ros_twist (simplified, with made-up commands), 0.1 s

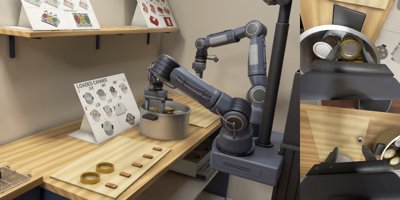R 431 -339 232, 0 0 -100, -17 99 0, 76. L 509 45 120, 0 0 -100, 99 11 0, 70. Base. Camera -241 1505 613, 46 -85 -25, -87 -49 7

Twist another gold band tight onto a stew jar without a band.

right_twist: {linear: {x: 0.000, y: 0.000, z: 0.000}, angular: {x: 0.00, y: 0.00, z: 0.00}}
right_gripper: {position: 0.076}
left_twist: {linear: {x: 0.009, y: -0.002, z: -0.001}, angular: {x: -0.02, y: -0.01, z: -1.95}}
left_gripper: {position: 0.058}
cmd_vel: {linear: {x: 0.000, y: 0.000}, angular: {z: 0.00}}
